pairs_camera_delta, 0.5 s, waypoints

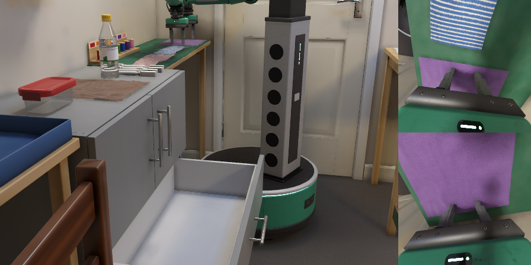R -65 -543 2570, 0 95 32, -97 -8 23, 50. L -113 -477 2383, 1 95 31, -97 -6 23, 50. Base. Camera 1127, 0 -95 -32

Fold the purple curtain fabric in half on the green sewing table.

R: position x=+0 y=+6 z=+2 | L: position x=+0 y=+5 z=+2 rotation rx=+0.1 ry=+0.0 rz=+0.0 | base forward=+0 left=+0 turn_left=+0.0
